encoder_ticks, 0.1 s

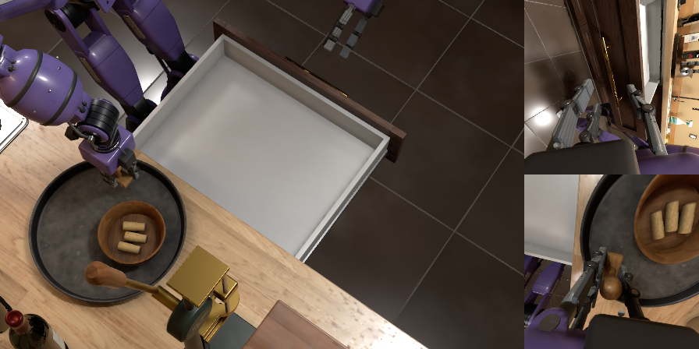R joints 47 130 -51 130 108 -50 19, 346 -424 224, 0 0 -100, 5 -100 0, 29. L joints 31 52 -3 89 -75 83 -173, 503 226 91, 0 -82 -57, 0 -57 82, 60. Torso joints 454. Camera 1054 -866 1887, -24 34 -91, 81 59 1
2581,3529,1467,3530,3282,1480,2266,29,2399,2635,2009,3061,1191,2991,84,60,454

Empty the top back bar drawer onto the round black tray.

2601,3576,1358,3489,3340,1528,2102,0,2400,2635,2009,3062,1190,2991,85,60,454
